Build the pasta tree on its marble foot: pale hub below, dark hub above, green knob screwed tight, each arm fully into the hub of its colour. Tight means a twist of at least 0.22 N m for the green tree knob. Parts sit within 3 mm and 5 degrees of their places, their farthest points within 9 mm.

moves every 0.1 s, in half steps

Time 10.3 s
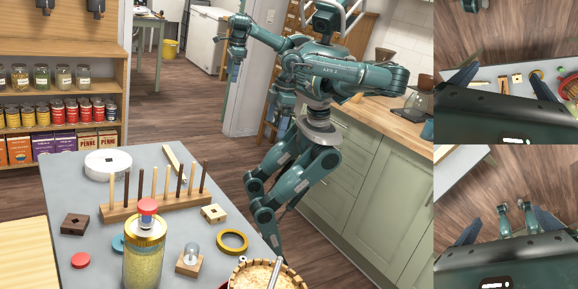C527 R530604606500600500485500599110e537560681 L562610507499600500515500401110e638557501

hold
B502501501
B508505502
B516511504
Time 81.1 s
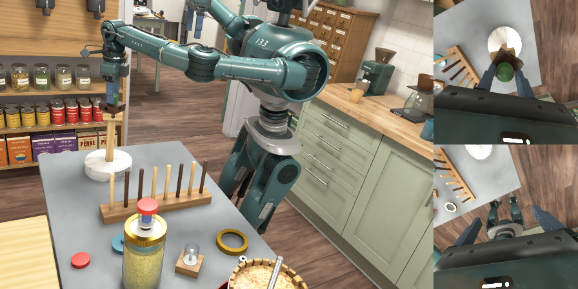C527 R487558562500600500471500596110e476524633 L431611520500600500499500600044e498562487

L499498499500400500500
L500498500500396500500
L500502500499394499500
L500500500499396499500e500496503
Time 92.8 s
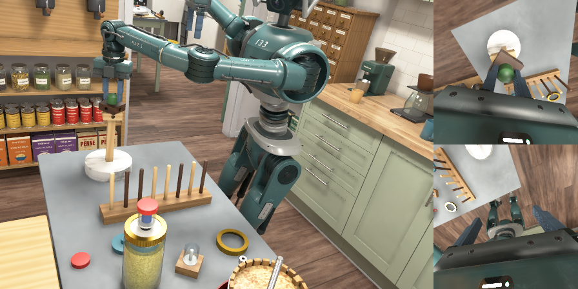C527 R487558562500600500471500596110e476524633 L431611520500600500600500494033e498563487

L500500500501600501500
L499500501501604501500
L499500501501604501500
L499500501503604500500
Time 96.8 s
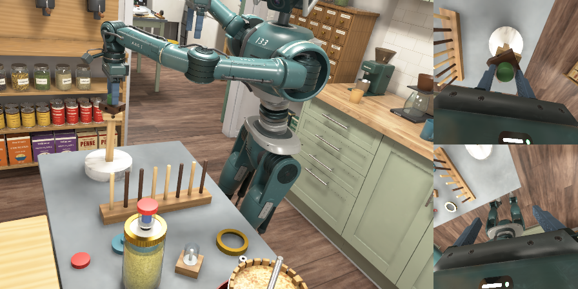C527 R487558562500600500471500596110e475524633 L431612520500600500444500583044e498563487

L500498500500396500500
L499498499500396500500
L500502500500396500500e500500500
L501502501500396500500
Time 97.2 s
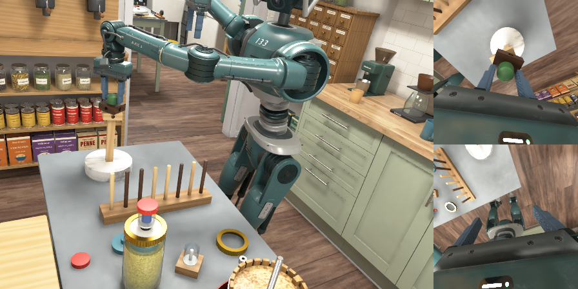C527 R487558562500600500471500596110e475524633 L431611520500600501404500528044e498563487

L501500499499396499500
Re501500499 L500500500499396499500e500498503
L500500500500398500500
L500498500500396500500
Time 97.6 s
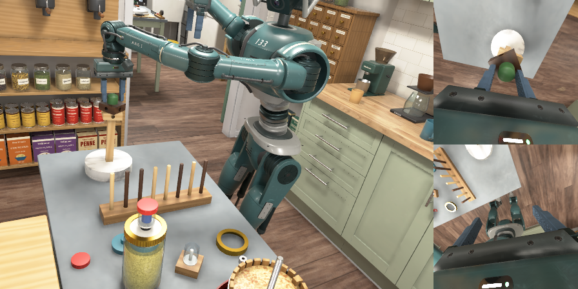C527 R487558562500600500471500596110e476524633 L431611520500600500418500442044e498563487

L500500500500396500500
L500502500500394500500e500496500
L500500500500396500500
L500498500499396499500
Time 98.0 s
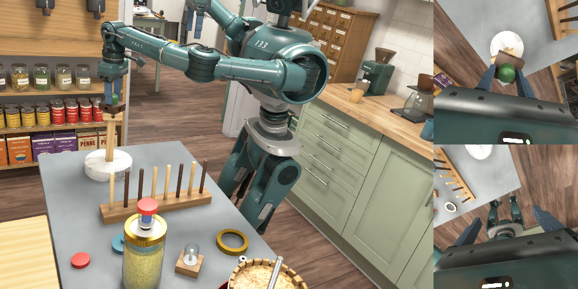C527 R487558562500600500471500596110e476525633 L431612520500600500485500401044e498563486

L500498500500398500500
L500502500500396500500
L499500499500396500500e500498500
L500500500500396500500
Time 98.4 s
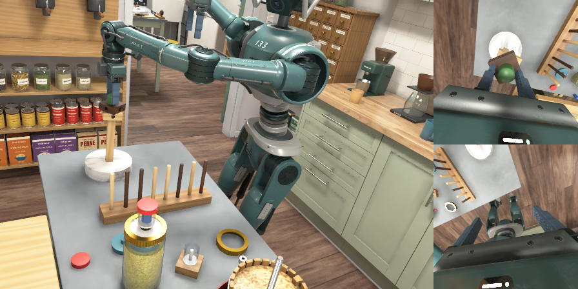C527 R487558561500600500471500596110e476524633 L431611520500600500560500420044e498563487

L500500500500396500500
L500502500499398499500e500498503
Re497502500 L500500500500398500500
L500500500500410500500
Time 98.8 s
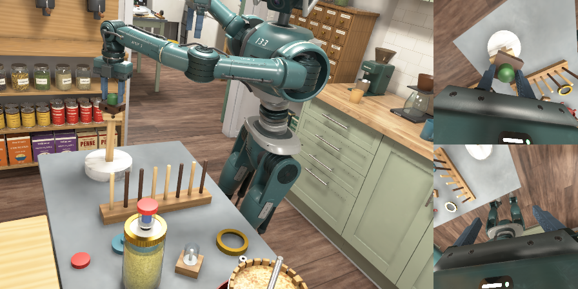C527 R487558562500600500471500596110e475524633 L431611520500600500599500486044e498563487

L500500500500426500500
L500498503500458500500
L500500500500486500500
hold
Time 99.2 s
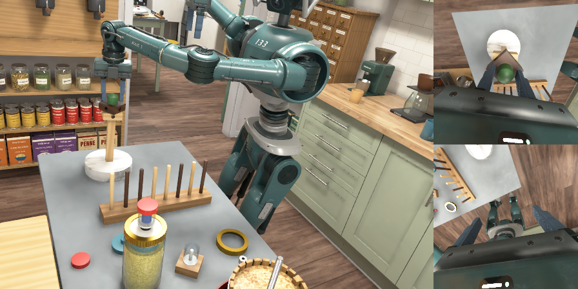C527 R487558562500600500471500596110e475524633 L431611520500600500598500522044e498564487

L500500500500500500460
L500500500500500500460
L500500500500500500461
hold
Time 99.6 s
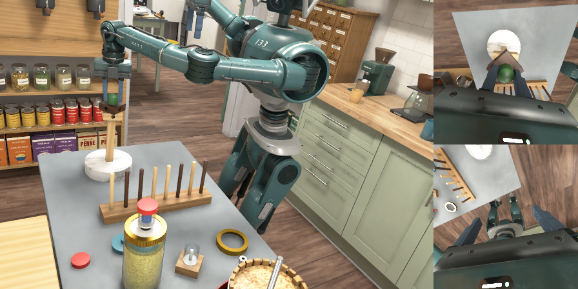C527 R487558562500600500471500596110e475524633 L431611520500600500598500522033e498564487

hold
hold
Re500500500 L501500499500528500500e501492499
L501500499500558500500
L500500500500580500500
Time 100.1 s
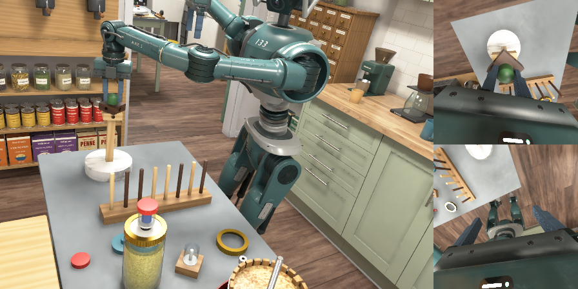C527 R487558562500600500471500596110e475524633 L431611520500600500600500501033e498563487

L500500500500598500500
L500500500501604501500
Re500500500 L499500501501604501500e500496497
L499502501501606501500
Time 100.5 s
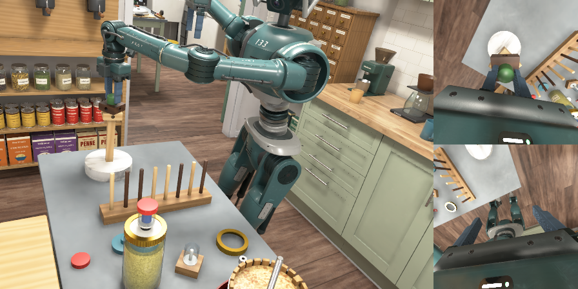C527 R487558561500600500471500596110e475524633 L431611520500600500573500431033e498563487

L499502501503606500500
L499500501503606500500
L499500501503606500500e503496497
L500502503503606500500
